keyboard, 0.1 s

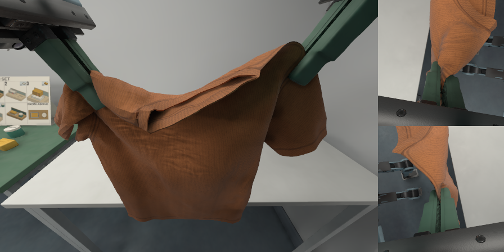R 128 22 158, -42 91 3, 0 -4 100, 2. L -113 52 158, 41 91 2, -1 3 -100, 4. Base. Head 0 31. Camera 1211, 0 52 85, 100 0 0

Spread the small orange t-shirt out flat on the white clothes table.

R> f15 x2 L> f15 s1 x4
